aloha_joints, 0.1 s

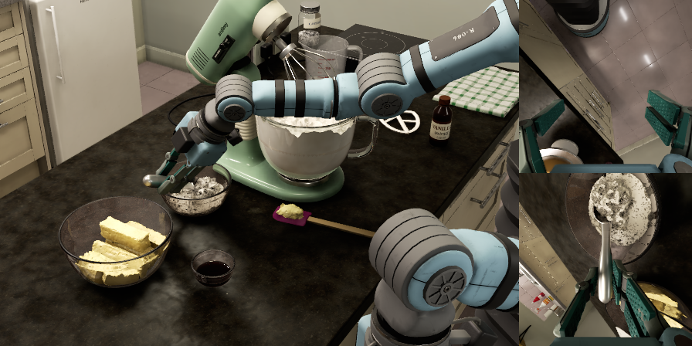R joints 46 27 41 2 -58 -28, 567 -532 96, 42 -41 -81, -10 87 -49, 23. L joints 69 0 46 0 -115 0, 553 212 229, 0 0 -100, 0 100 0, 120. Torso joints 415. Camera 826 568 809, -31 -79 -53, -93 37 0
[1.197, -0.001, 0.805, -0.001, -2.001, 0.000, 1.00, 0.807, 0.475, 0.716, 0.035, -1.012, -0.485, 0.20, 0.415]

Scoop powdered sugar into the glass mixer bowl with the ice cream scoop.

[1.195, 0.001, 0.810, 0.000, -2.004, 0.000, 1.00, 0.868, 0.446, 0.650, -0.015, -1.063, -0.617, 0.01, 0.415]
